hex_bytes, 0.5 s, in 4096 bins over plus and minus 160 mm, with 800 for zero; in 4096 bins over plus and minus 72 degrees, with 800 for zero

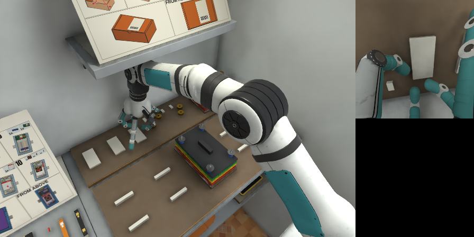R -168 614 577, -16 99 -3, -93 -14 35, 34, tips 0 -26 133, 112 -36 130, 15 20 133, -15 20 133, -113 -37 129. Base. Camera 648, -1 70 71, 100 1 0

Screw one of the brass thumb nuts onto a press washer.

8D575082484E8257E7C89800800800800800800800800800800800800800800800800800800
